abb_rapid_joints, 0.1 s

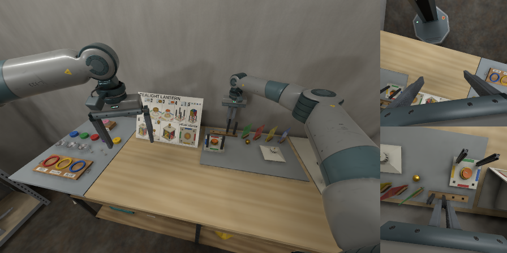R joints 92 41 -96 62 -87 87 -135, 748 -403 120, 0 -1 -100, 40 92 0, 13. L joints 104 32 -83 114 -73 98 -96, 510 115 281, 0 0 -100, 0 100 0, 128. Torso joints 723. Base. Camera 142 -19 610, 77 -16 -62, -21 -98 0
T_ROB_R: MoveAbsJ [92.1,40.5,-95.6,62.2,-87.1,86.8,-135.1], vmax, fine, tool0;
T_ROB_R: g_MoveTo 13.0;
T_ROB_L: MoveAbsJ [104.3,32.5,-83.1,114.2,-73.0,98.1,-96.3], vmax, fine, tool0;
T_ROB_L: g_MoveTo 128.0;
Set_torso [723.0];
Set_base [0.0,0.0,0.0];

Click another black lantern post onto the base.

T_ROB_R: MoveAbsJ [94.0,40.2,-96.3,62.8,-86.0,87.9,-131.0], vmax, fine, tool0;
T_ROB_R: g_MoveTo 0.0;
T_ROB_L: MoveAbsJ [104.2,32.5,-83.2,114.3,-73.2,98.0,-96.3], vmax, fine, tool0;
Set_torso [724.7];
Set_base [0.0,0.1,0.0];
